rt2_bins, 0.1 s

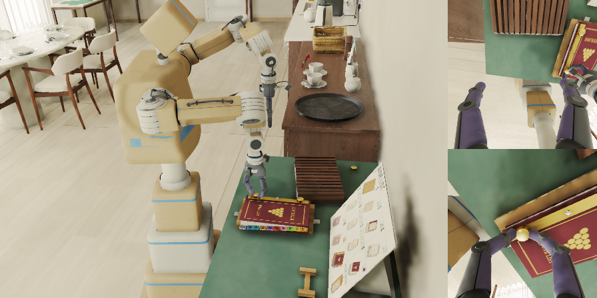R 331 -104 73, -1 0 -100, 78 -63 0, 17, tips 0 -17 145, 0 17 146. L 394 112 304, 0 0 -100, 0 -100 0, 126, tips 0 75 146, 0 -74 147. Base. Camera 318 -1424 1007, -6 87 -48, 100 4 -6

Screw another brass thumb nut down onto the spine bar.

0 128 128 128 128 127 86 250 128 128 128 128 128 128 128 128 128 128 128 128 0 128 128 128 128 128 128 128 128 128
